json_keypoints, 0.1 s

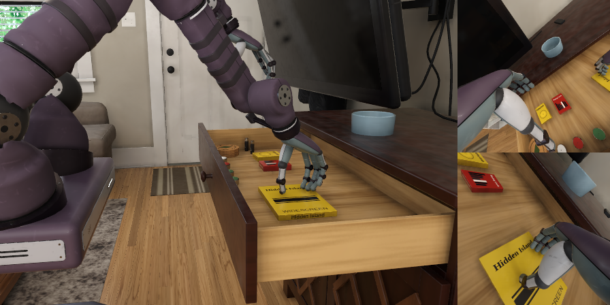R 644 54 31, -6 -3 -100, 90 43 -7, 59, tips 15 5 140, 21 79 140, 4 80 140, -12 81 136, -27 83 121. L 587 338 277, 0 0 -100, -100 0 0, 114, tips 15 24 137, 21 -109 141, 4 -109 140, -13 -110 136, -28 -111 118. Camera 346 -810 347, 15 96 -24, 99 -16 -1
{"right": {"points": [652.0, 57.3, 150.5, 608.5, 37.1, 33.5, 680.2, 70.9, 28.0], "thumb": [15.3, 5.1, 139.8], "index": [20.9, 79.4, 140.1], "middle": [4.1, 79.7, 140.3], "ring": [-12.4, 80.5, 136.0], "little": [-27.3, 83.3, 120.7]}, "left": {"points": [587.6, 337.9, 396.7, 520.2, 337.8, 276.8, 654.4, 337.7, 276.5], "thumb": [15.1, 24.4, 137.4], "index": [21.0, -109.2, 140.6], "middle": [4.0, -109.3, 140.5], "ring": [-12.5, -110.0, 135.9], "little": [-28.1, -111.1, 118.1]}}

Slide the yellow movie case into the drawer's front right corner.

{"right": {"points": [651.4, 56.9, 144.9, 607.9, 36.7, 27.9, 679.7, 70.6, 22.5], "thumb": [15.4, 4.8, 139.8], "index": [20.9, 79.6, 140.2], "middle": [4.1, 79.3, 141.1], "ring": [-12.5, 80.9, 135.9], "little": [-27.2, 83.1, 120.8]}, "left": {"points": [587.5, 337.6, 396.7, 520.2, 337.6, 276.8, 654.4, 337.6, 276.6]}}
